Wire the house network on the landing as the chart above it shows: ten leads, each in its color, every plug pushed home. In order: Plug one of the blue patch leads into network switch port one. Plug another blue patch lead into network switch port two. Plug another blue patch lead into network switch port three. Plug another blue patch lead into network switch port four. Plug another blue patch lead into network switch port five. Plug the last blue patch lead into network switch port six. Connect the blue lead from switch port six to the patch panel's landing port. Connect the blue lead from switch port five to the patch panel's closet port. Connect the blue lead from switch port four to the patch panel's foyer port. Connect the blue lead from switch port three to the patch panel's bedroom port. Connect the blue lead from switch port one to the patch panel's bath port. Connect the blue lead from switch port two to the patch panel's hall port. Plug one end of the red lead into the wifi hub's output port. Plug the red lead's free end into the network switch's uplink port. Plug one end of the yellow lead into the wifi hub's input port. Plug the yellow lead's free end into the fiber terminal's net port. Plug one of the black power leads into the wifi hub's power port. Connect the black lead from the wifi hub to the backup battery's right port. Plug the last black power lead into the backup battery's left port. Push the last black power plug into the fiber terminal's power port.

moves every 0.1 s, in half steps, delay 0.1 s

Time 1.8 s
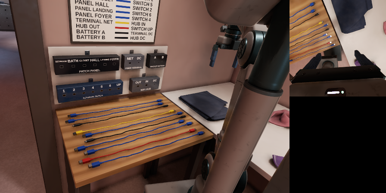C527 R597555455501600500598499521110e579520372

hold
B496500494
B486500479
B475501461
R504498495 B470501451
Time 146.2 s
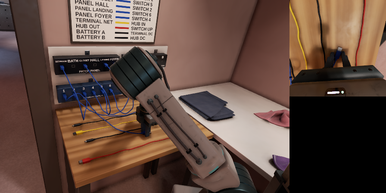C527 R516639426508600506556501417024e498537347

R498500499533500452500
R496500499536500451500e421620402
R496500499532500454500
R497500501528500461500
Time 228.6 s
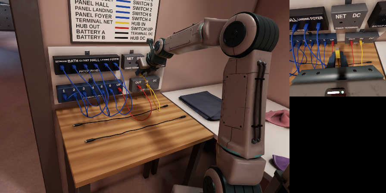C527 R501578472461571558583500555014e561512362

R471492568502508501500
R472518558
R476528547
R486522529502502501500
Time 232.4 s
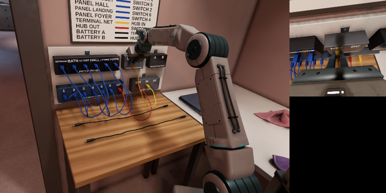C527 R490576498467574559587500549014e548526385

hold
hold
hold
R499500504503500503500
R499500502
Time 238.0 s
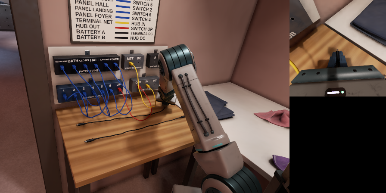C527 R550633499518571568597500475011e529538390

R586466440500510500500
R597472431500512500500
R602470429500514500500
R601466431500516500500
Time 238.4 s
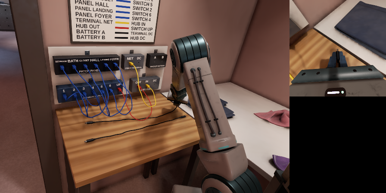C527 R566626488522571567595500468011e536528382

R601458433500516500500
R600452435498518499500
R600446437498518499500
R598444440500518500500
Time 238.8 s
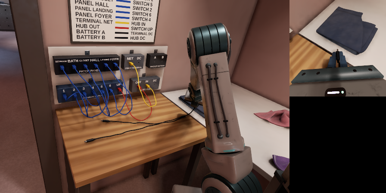C527 R588617473530571564591501458011e545519373

R598440442500520500500
R596436446498520499500
R596436446498520499500e543474447
R598436447501520498500e545478448
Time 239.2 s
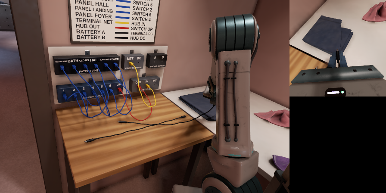C527 R608605461538571559584500446011e554512362

R596434446501520498500e541482448
R594434447500518500500e538484451
R586438453500516500500
R574444462500512500500
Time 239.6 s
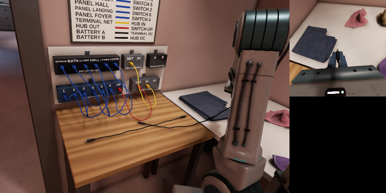C527 R629591450546571553576500435011e563508351

R543454479500502500500
R514468496500492500500
R472488520500482500500
R440504541500474500500
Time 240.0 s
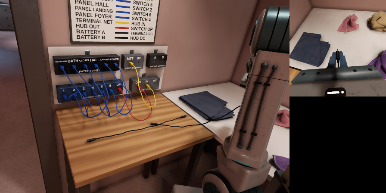C527 R639581444547571552574500433011e568507345

R414518555501468498500
R399528563500464500500
R392532565500462500500
R393534565500464500500
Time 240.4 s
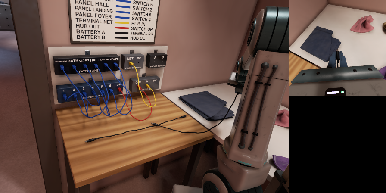C527 R622584455535571561587500451011e567507347

R392534563500464500500
R392532565500462500500
R392532565501462503500
R393532565501462503500
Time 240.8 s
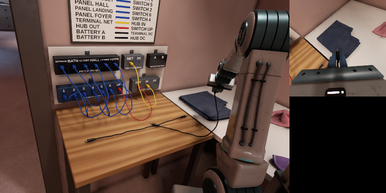C527 R600591469518571568597499475011e567509354

R392532565500462500500
R392532565500462500500
R392532565502464501500
R393532565501464503500
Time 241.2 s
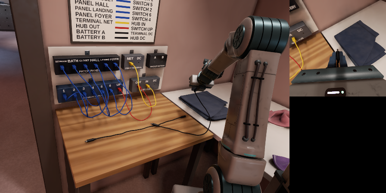C527 R577598482499571570600499502011e570513365

R392532565499462502500
R392532563500462500500
R402530560502466501500
R413528557502472501500
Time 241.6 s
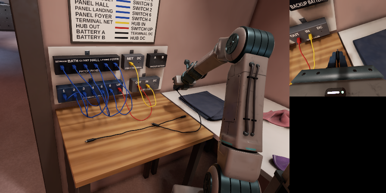C527 R555605496480571567596500529011e573521380

R430528557500478500500
R442528554500482500500
R455526552500486500500
R467524548502490501500
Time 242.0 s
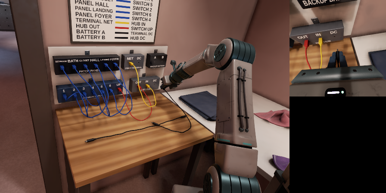C527 R539611507469571563589500545011e572531393

R478518535
R489510520
R496502507500500500500
hold
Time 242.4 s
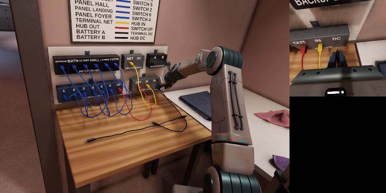C527 R534615515466571562587500549011e570538400

hold
hold
R500498500498500499500
R499494502496498499500
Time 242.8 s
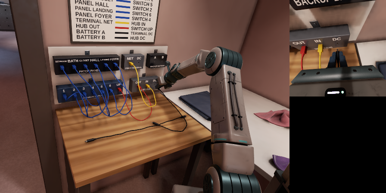C527 R534615515465571562587500549011e570538400

R498492506495498496500
R498492506493498496500
R498492506493500496500
R498492506494500498500
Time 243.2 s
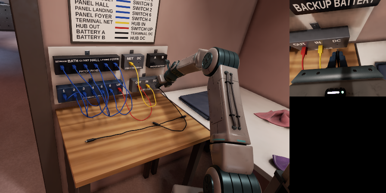C527 R533614516466574559587500550011e567539401

R496494507496498499500
R495498509497498497500
R495498509
R494500511
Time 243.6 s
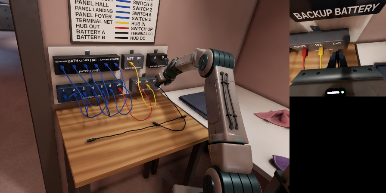C527 R533613518467576556586500551011e564541402

R494502511
R494502511
R495500509
R492496510
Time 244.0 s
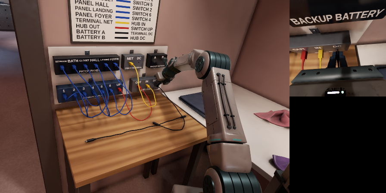C527 R532613520468577555586500551011e563543404

R492496512
R491496514
R490496518
R487496519
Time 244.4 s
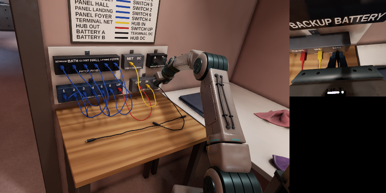C527 R531613521468578554586500551011e562545405

R486498523
R487498519
R485498525
R499504504500500500500
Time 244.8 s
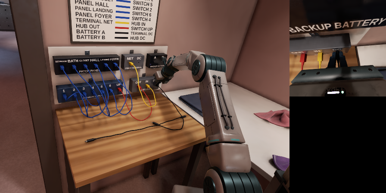C527 R530613522468578554586500551011e561547407

hold
hold
hold
hold
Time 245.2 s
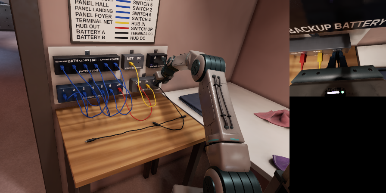C527 R530613522468578554586500551011e561546406

hold
R500502500
R501502498
hold
R501502496
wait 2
R501502498
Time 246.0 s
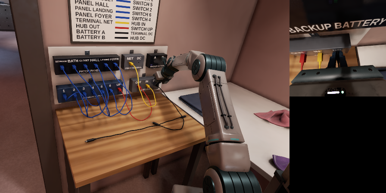C527 R530613522468578554586500551011e561546406

R499502502
R496502505
R494502511
R493502515
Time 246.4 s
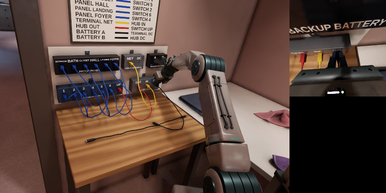C527 R530613522468578553586500551011e561547407

R488502517
R486502523
R485502527
R499504504502500501500
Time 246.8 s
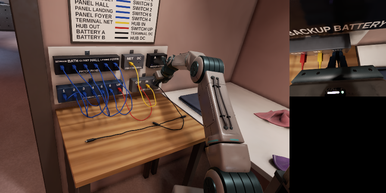C527 R530613522469580552586501551011e560548408

hold
hold
hold
hold
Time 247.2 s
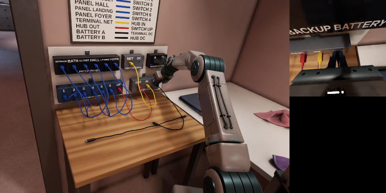C527 R530613522469579553586500551011e561547407

hold
R499502502
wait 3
R500500500
hold
hold
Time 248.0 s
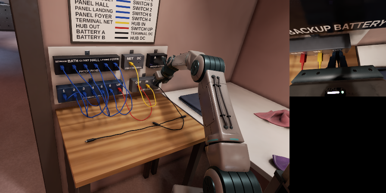C527 R530613522469579553586500551011e561547407

hold
R500500500500500500513
hold
hold
hold
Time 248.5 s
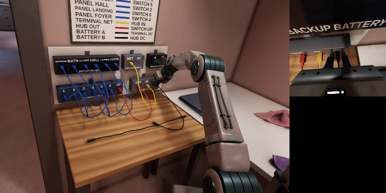C527 R530613522468579553586500551024e561547407

R501496498502500501500
R506484489508500503500
R515472473513500506500
R523466444515500507500
R526474422511496506500
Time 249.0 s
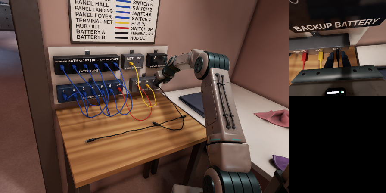C527 R532610520467576557586500551024e564542403

R521496401504488501500
R518520390494482498500
R514534384491478495500
R514536384491478495500
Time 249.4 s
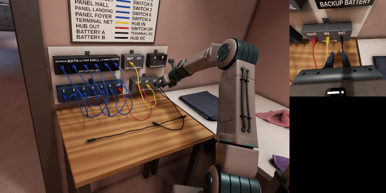C527 R537609501462573557582499557024e576528390

R514538384493478496500
R512538382496478499500
R511538381497478501500
R512536384499478502497
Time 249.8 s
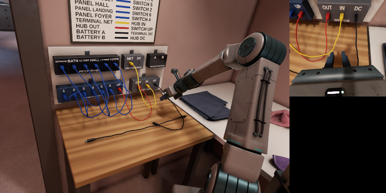C527 R539617476456576548573499569024e586522379

R507540386501478504500
R500540392504476506500
R485540415504476508500
R469538443504478508500
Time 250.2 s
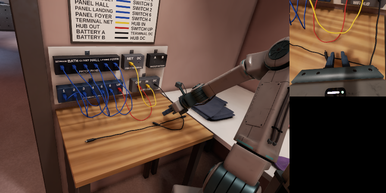C527 R541625452448574541561499579021e603524371

R455534478504484508500
R455526502503488505500
R467516510501492504500
R482508509
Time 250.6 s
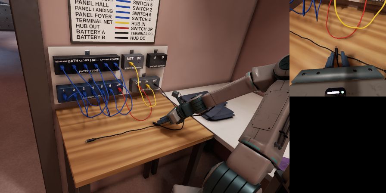C527 R533632446439571536551499586021e613533376

hold
R497500501
hold
hold
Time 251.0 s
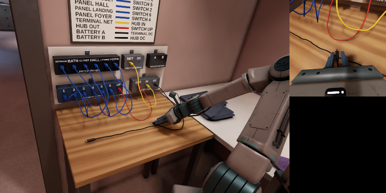C527 R531633447438570535549500587021e613535379

R498498499
R496498501
R493498502499498497500
R493504502
R496508501
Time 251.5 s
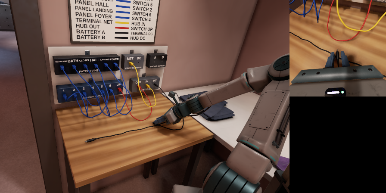C527 R530633447438570535549500587021e612534379

R501512498
R501510498
R500510500
R499510502
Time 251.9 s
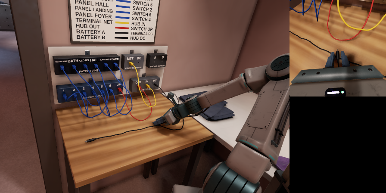C527 R529635447438571534549500587021e612535381

hold
hold
R501500498500500500479
hold
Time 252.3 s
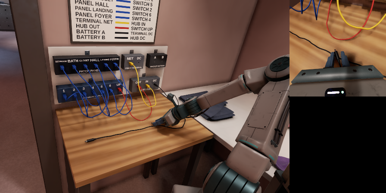C527 R529636447438571534549500587021e612536382

R500500500
hold
hold
hold
R506480496500502500500
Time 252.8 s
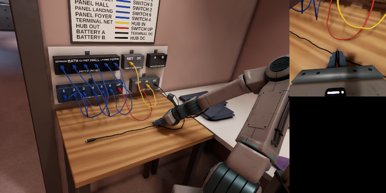C527 R529636447438571534549500587011e612536382

R513456492500504500500
R522426497502508501500
R527408513500512500500
R526404542500516500500
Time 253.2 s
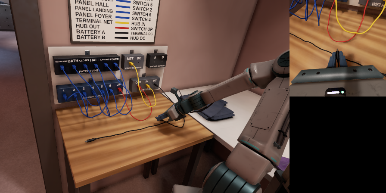C527 R533625447440571538553500585011e611529374

R521408570500518500500
R521416589500518500500
R521420596500520500500
R521422596502520501500
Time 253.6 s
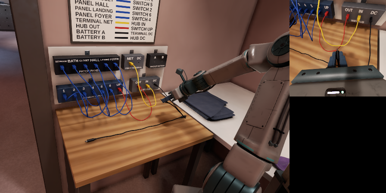C527 R538606461445571544563500578011e597518366

R520422597502520501500
R520422597500520500500
R518422597500520500500
R519424595502520501500
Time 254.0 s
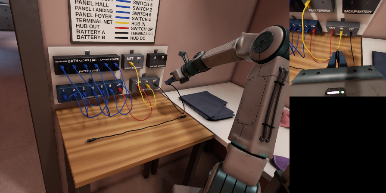C527 R542590482452571552573500568011e587517370

R519424595502520501500
R517432592501520498500
R510444590501518498500
R500472582502514501500
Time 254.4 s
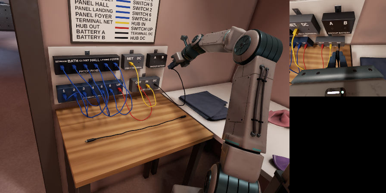C527 R545574501460571558582500557011e580521379

R490498575502512501500
R481520563502508501500
R477528549502506501500
R485524531
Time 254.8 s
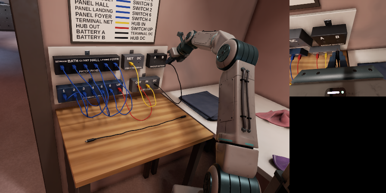C527 R542575516464571561586500551011e575530392

R490514516
R496504505501500498500
hold
hold
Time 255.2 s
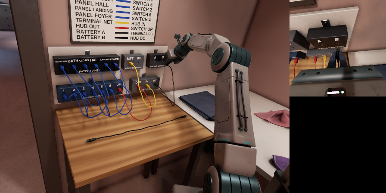C527 R541577519465571562587499550011e573534396

hold
hold
hold
hold
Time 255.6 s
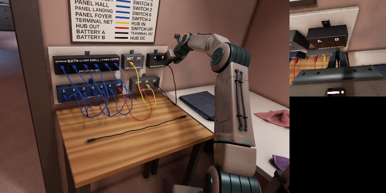C527 R541577519465571562587499550011e573534396

hold
R499496504
R497494508
R497492508498500499500
